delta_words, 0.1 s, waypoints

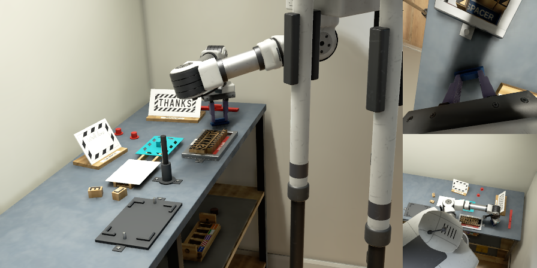R 22 655 1799, 0 100 -1, -97 0 -26, 35. Base. Camera 681, -2 37 93, 100 6 0

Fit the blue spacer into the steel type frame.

R up 20 near 19 cw 7 close 12 B501500500
